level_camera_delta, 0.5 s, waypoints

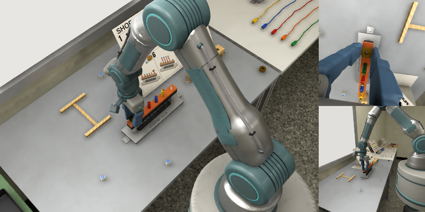R -103 1087 702, 0 100 0, -61 0 79, 25. Camera 1187, 0 82 57, 100 0 0

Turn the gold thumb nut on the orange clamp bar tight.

R511500501500608500490
